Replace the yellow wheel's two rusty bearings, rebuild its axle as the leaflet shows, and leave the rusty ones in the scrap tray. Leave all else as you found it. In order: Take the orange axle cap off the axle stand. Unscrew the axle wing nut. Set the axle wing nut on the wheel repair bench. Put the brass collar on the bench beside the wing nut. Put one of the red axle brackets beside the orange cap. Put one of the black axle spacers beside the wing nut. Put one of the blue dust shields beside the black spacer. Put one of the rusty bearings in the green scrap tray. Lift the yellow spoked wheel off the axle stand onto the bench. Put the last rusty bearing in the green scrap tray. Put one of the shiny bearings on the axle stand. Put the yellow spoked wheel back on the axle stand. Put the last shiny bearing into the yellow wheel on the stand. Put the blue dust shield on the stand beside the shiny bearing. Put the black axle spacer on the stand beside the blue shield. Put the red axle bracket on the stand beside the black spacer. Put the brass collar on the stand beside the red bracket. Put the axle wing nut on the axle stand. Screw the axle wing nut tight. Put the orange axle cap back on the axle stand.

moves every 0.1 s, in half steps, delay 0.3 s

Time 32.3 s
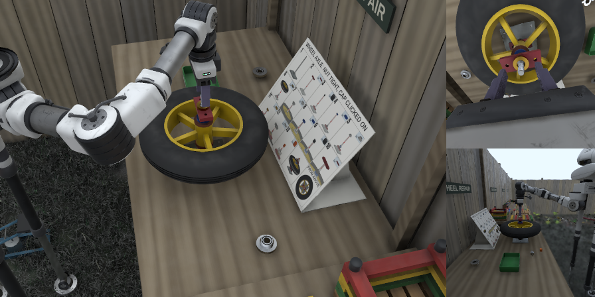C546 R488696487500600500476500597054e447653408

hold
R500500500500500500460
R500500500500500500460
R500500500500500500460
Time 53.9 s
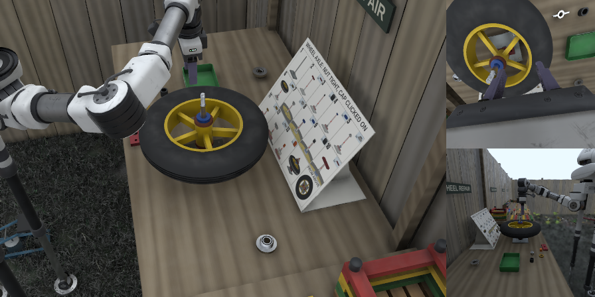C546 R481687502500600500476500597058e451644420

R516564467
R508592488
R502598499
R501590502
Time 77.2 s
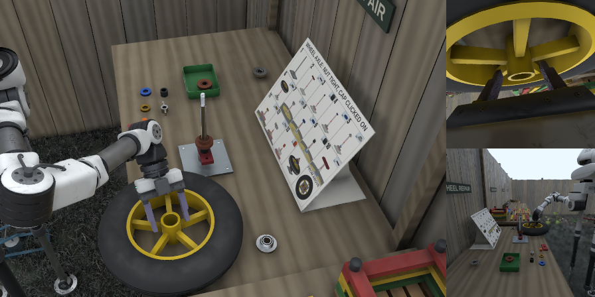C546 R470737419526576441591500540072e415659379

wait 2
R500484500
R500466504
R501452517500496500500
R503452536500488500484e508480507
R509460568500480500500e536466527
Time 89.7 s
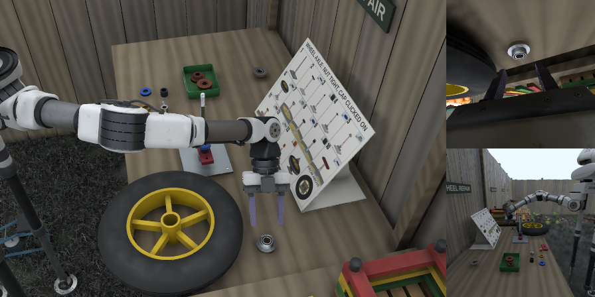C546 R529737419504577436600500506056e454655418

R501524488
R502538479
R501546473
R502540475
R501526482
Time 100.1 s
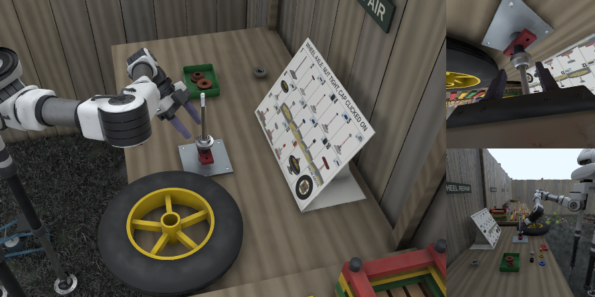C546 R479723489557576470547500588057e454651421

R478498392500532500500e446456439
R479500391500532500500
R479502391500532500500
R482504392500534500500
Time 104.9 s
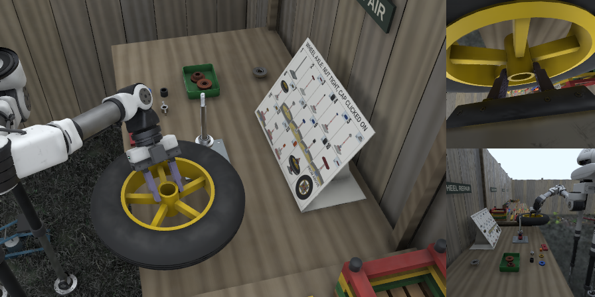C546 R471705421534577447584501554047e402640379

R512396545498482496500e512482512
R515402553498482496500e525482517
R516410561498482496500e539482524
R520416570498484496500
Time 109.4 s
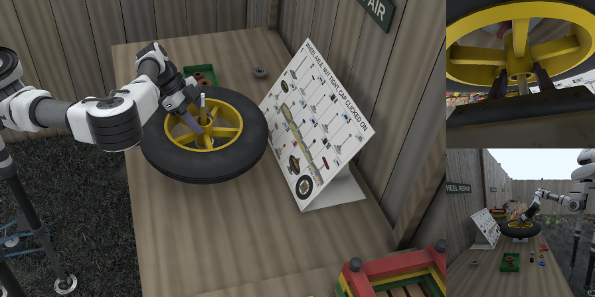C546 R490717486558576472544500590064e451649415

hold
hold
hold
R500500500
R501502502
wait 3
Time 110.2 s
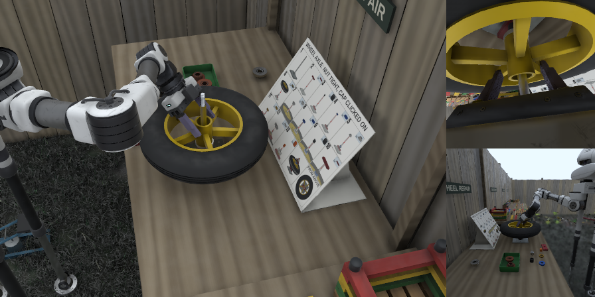C546 R489717486558577472544500590072e451649415

R489490505
R474480511
R457468522
R452456530500496500500
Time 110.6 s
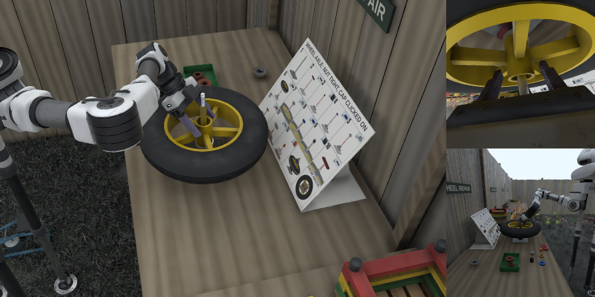C546 R489717487558577472544500590072e451649416

R472442545500488500500
R500436564500480500500
R524450583500474500500e515486544
R535472598498472501500e524500559
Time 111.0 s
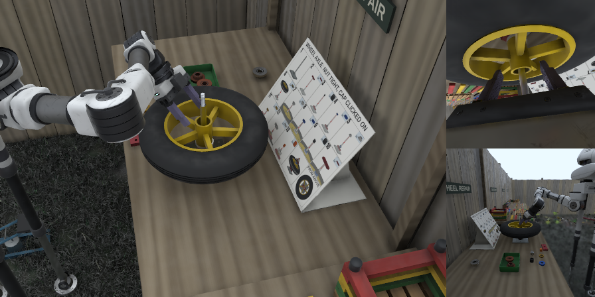C546 R481708493559576474540500591072e451644420

R543492606498472501500e529508568
R546504607500472500500e528516566
R549512603502472499500
R549520603502472499500
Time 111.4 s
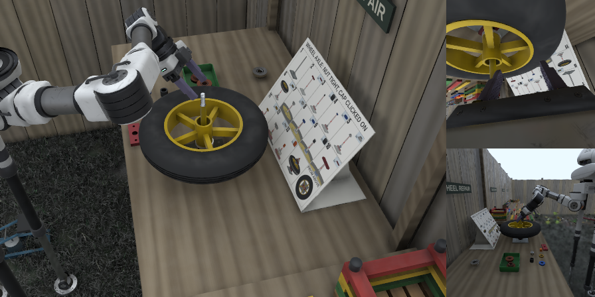C546 R488701512562577485522501597072e456643432

R550524602500472500500
R550528600500472500500
R549532599502472499500
R550536596501470497500
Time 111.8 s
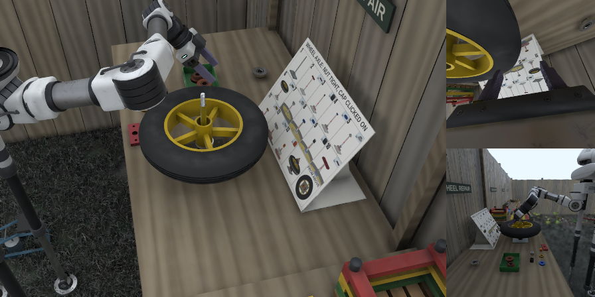C546 R498704534564577498503500600072e460647446

R552540595499470498500
R551544593500472500500
R550548592502472499500
R551550589502472499500
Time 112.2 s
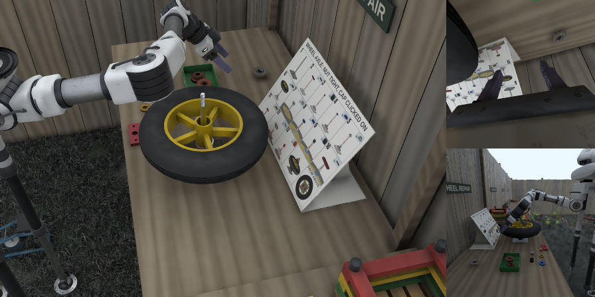C546 R508711555563577511482501598072e463654459

R551556584500472500500
R550560581500472500500
R551566574501472497500
R546568563502474499500
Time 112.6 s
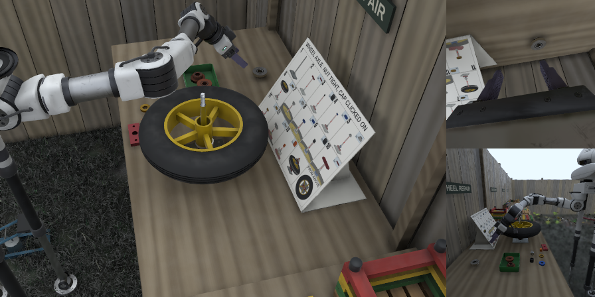C546 R519722574559577523463500593072e463663473

R534556542502480499500
R523540522502486499500
R513520509
R505508502
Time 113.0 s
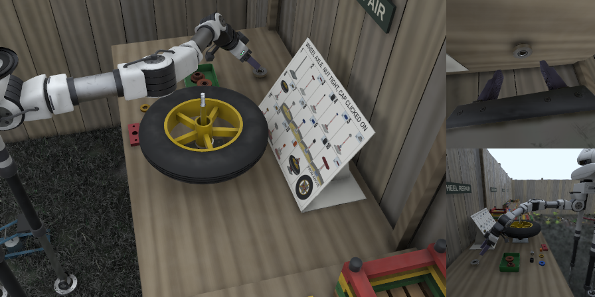C546 R528734587554577534447500585072e461674485

hold
hold
R507510506
R516522510
R523538516
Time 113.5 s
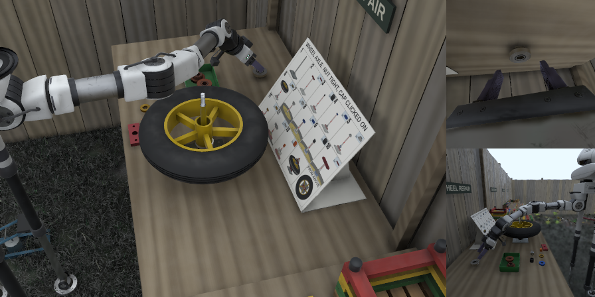C546 R529737588553577536445500583072e460676486

R527548516
R524544513
R515530509
R509514505
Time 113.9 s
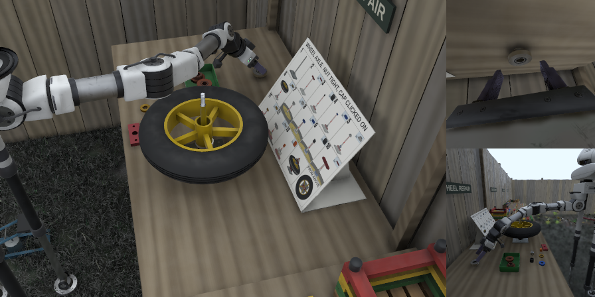C546 R533742591553577536445500583072e457681494

hold
hold
R500500500498500501460
R500500500498500501460
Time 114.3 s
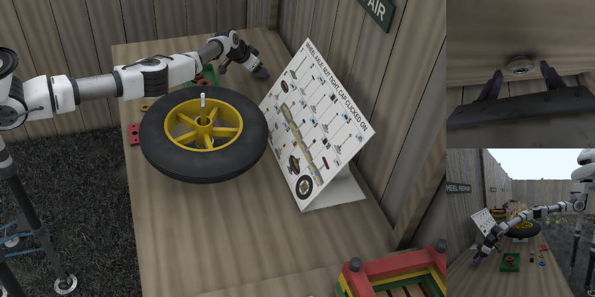C546 R536748593553577536445500583072e455684498

R498500501500500500460
hold
R499500498500500500460
R500500500500500500460
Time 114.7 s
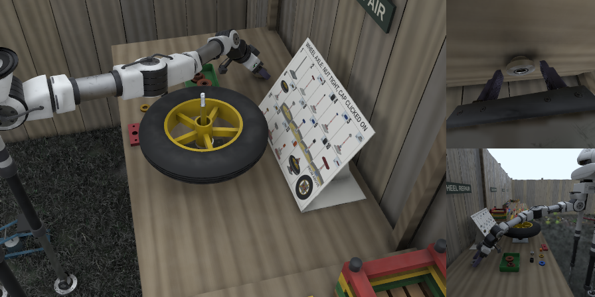C546 R536748593553577535445500583072e455684499

R500500500500500500490
R500500500500500500490
R500500500500500500490
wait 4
R500482500
R498464496
R494442481500504500500
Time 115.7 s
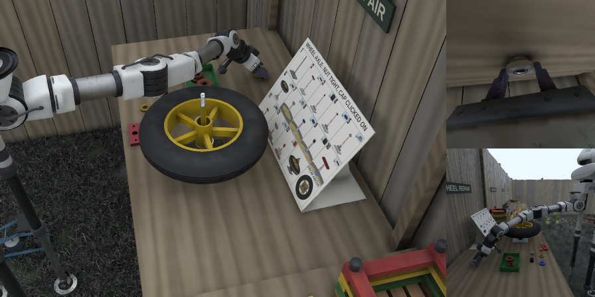C546 R536748593553577536445500583051e455684499

R484430459500510500500
R473426435500514500500e536450405
R467430421500516500500
R465432413500516500500
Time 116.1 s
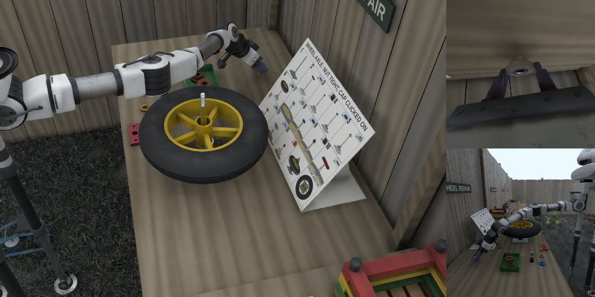C546 R534738589555577534448500585051e459677491

R462434412500516500500
R462434410500518500500
R462436410500518500500
R462438410500518500500
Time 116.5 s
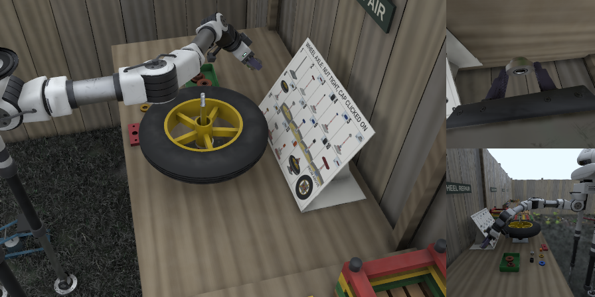C546 R527724571558577527457500591051e464666470

R462438410500518500500
R461438408501518502500
R461440408501518502500
R461440408500518500500
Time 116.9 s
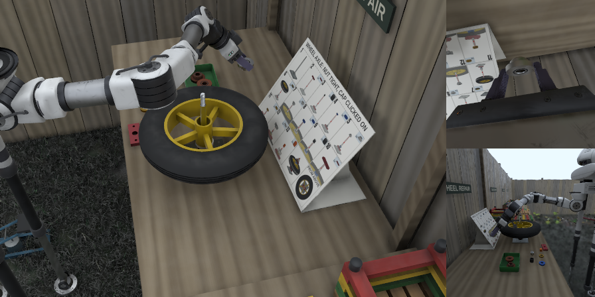C546 R518711552562576520469500595051e463655453

R458440407500518500500
R459442404498518501500
R459444404498518501500e471482425
R459446404500518500500e473504425
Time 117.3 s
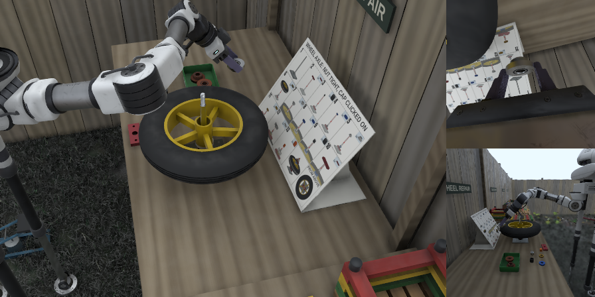C546 R510699532564576512482500598051e458645437

R459448404501518502500e466496423
R458450403500518500500e456480426
R456452402500518500500
R456462402500518500500
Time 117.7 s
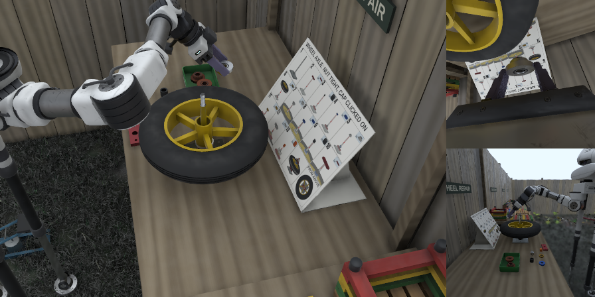C546 R501688512564577504494500600051e451642421

R460474406500516500500
R471494430500514500500
R484510459500510500500
R493512484
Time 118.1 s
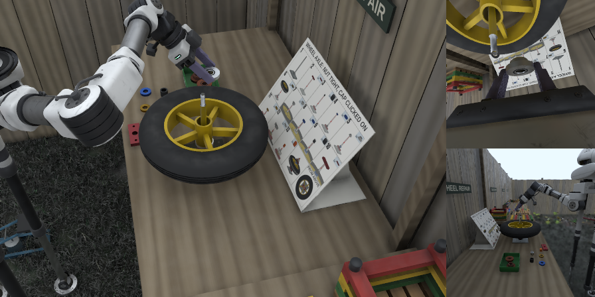C546 R493681495564576497505500600051e442639409

R498506495
hold
hold
R501516502
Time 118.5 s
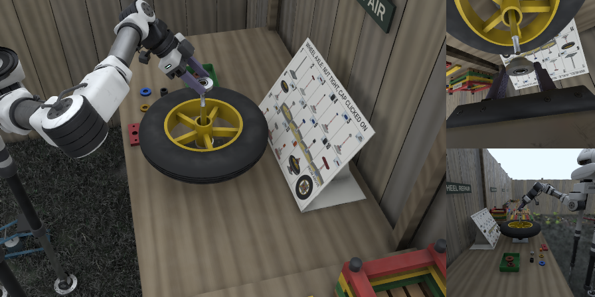C546 R490682487564576493511500599051e436639402

R499538503
R498564501
R500582500e515536500
R500590500e519544503
R500584500e517540503
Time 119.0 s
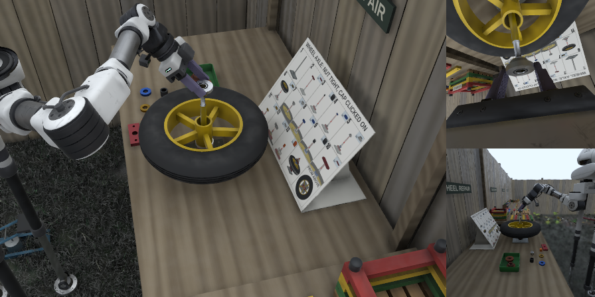C546 R490686487564576493511500599051e437640402

R500566500e513534501
R500546500e510524502
R499534498
R499528498498500501521
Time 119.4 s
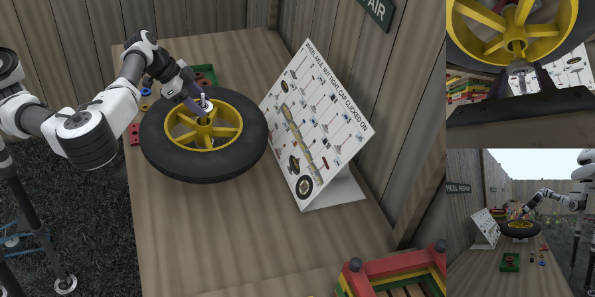C546 R490703487564576493511500599051e441648402

R500516500
R500506500
hold
hold
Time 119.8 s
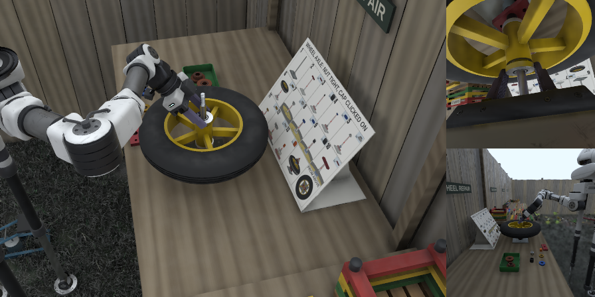C546 R490712487564576493511500599051e442652402

hold
hold
hold
R486492502
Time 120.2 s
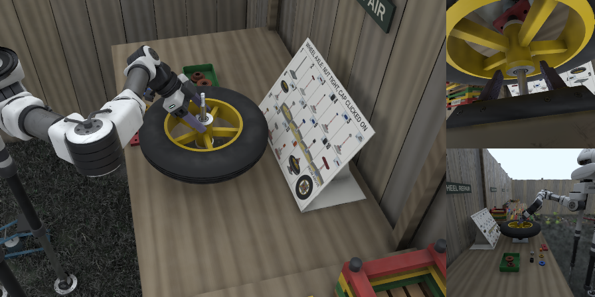C546 R490712487564577493511501599072e443652403

R469482505
R449470510501500502500
R437464520502498504500
R432474548502494510500
R434490578502492519500
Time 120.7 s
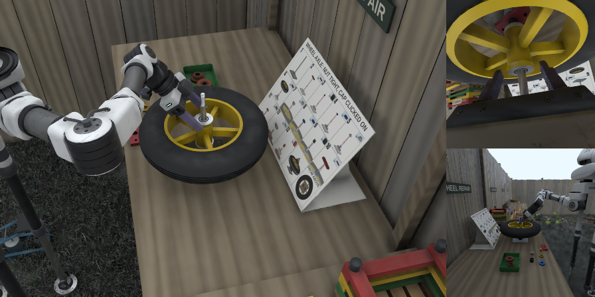C546 R485710488564577493511500599072e442650403

R440502595502490523500e555504583
R442508601502488523486e554510592
R443512602502488523500e551512598
R445514602499488522500e546514602
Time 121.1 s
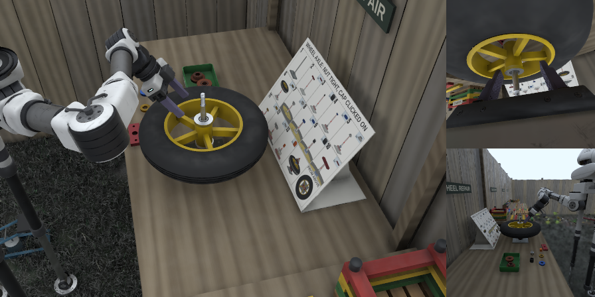C546 R471706499557582496507500600072e449647414

R445518602499488522500
R445522602500488524500
R447524601500488524500
R448528598499488522500
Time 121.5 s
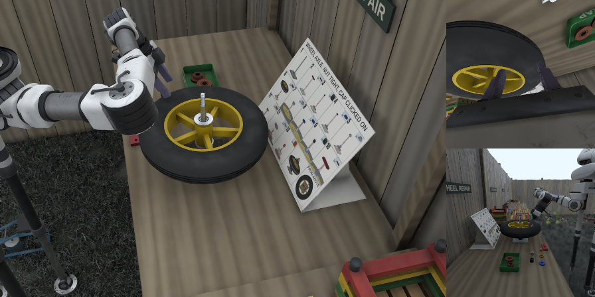C546 R460708520543590500498501600058e459650436

R450536597499488522500
R449542595499488522500
R451550590497488523500e502552593
R455560584496490521500
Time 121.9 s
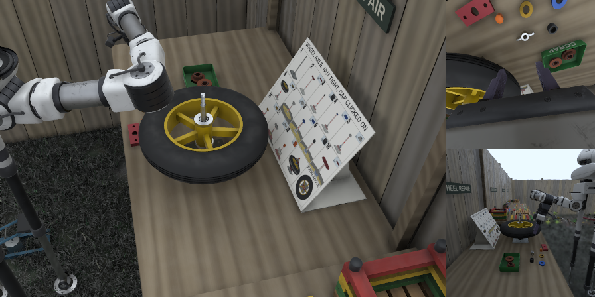C546 R449714541527596502490501599058e463655457

R463574569496490521500
R471580553498490521500
R483568530498492516500
R491546513500494509500
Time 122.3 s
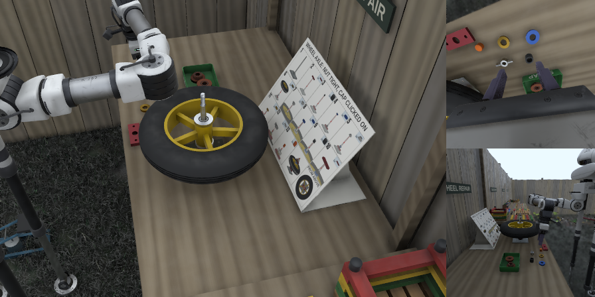C546 R439725560511599501482501598058e463666476

R497524503500496504500
hold
hold
hold
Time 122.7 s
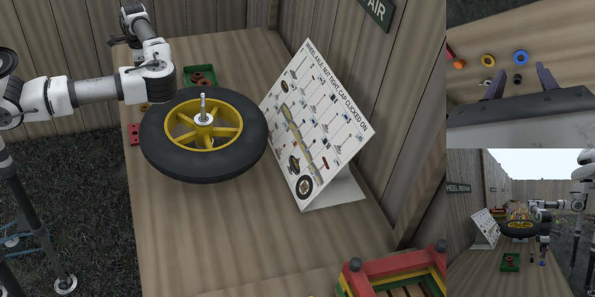C546 R435737565501600500476500597058e462674480

hold
R502512499
R502528499
R500548500
R500560500
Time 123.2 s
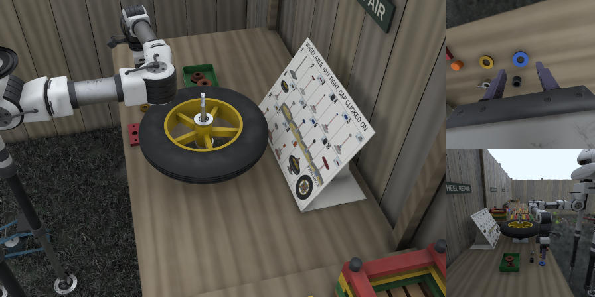C546 R435738566500600500476500597058e463674479

R500552500
R502536499
R499518498
hold
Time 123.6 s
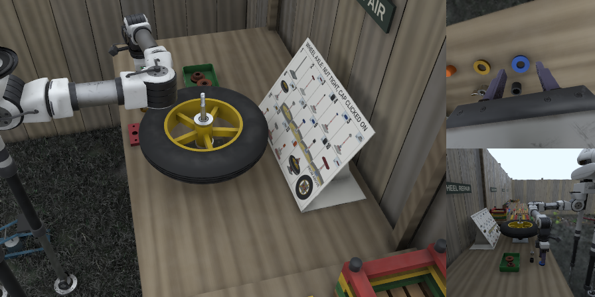C546 R436748565500600500476500597058e462679480

hold
R500500500500500500460
R501500502500500500460
R501500502500500500460
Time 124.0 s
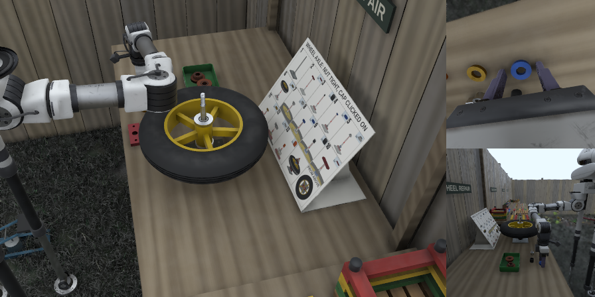C546 R436752565500600500476500597058e462680480

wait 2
R499500498500500500460
R499500498500500500490
R500500500500500500490
R500500500500500500490
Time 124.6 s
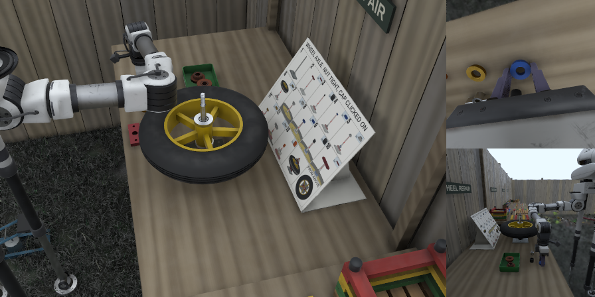C546 R436752565500600500476500597037e462680480

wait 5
R501482502
R504464498
R512444483
R522432466
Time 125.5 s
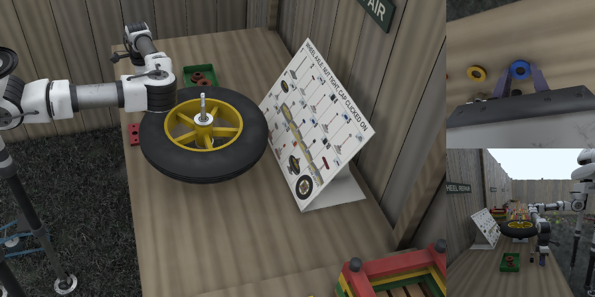C546 R436750565500600500476500597037e462680480

R534424449e512466440
R544426436
R547428428
R549430428
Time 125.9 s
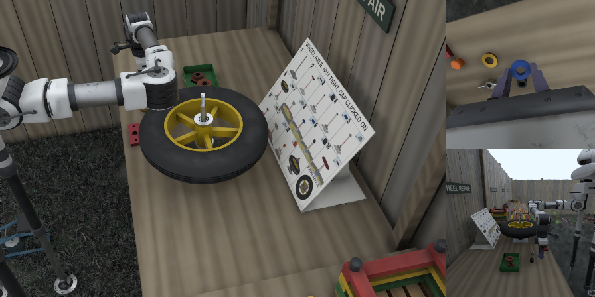C546 R440737559500600501476500597037e464673472

R549430428
R550432427
R550432425
R551434424
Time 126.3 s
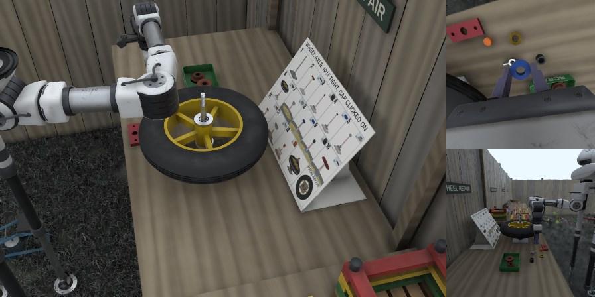C546 R449724546500600500476500597037e465667459

R551434424
R551436424
R553438423
R552438422e470458433
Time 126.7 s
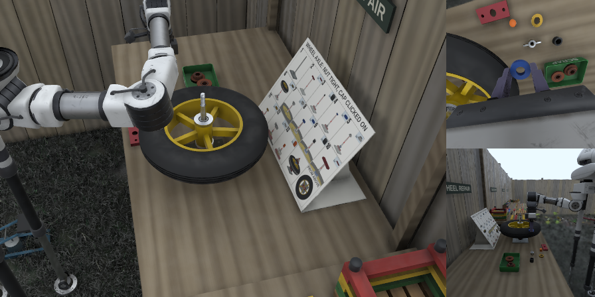C546 R461708528500600500476500597037e462659438

R552440422e466450439
R552442422
R553446419
R557450417e462460449
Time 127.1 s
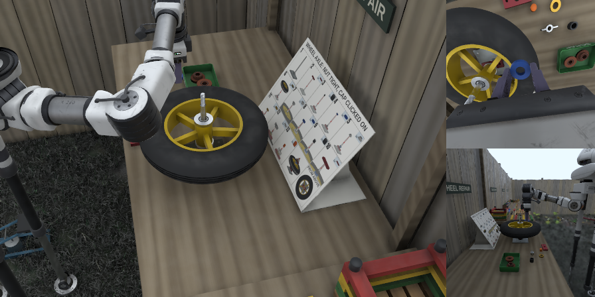C546 R470696514500600500476500597037e457654427

R555460418e462462454
R551474422e469482461
R537500446
R522518470
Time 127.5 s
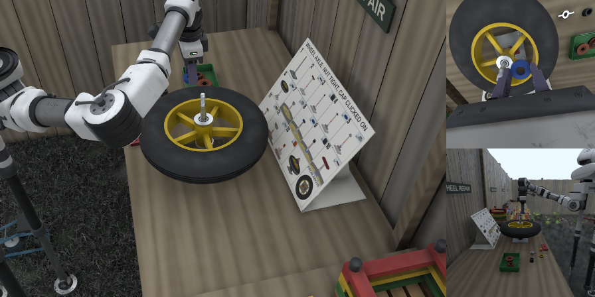C546 R483684495500600500476500597037e448644414

R508518490
hold
hold
hold
